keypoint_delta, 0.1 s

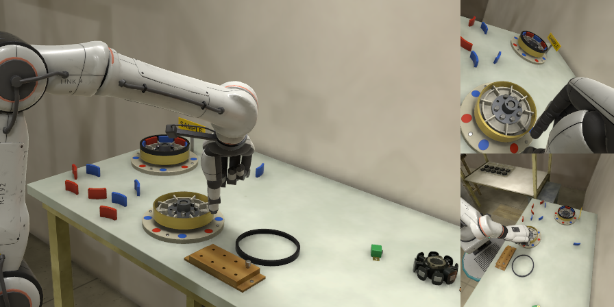R -13 601 1220, -3 100 2, -4 -2 100, 4, tips 21 48 176, 22 86 178, 9 62 103, -14 57 92, -30 56 83. Base. Camera 1544, 1 37 93, 100 -4 0

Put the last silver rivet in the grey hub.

R524501459501499494501500503t500499501i500500500m500500502r500500502l501500501 B500500500
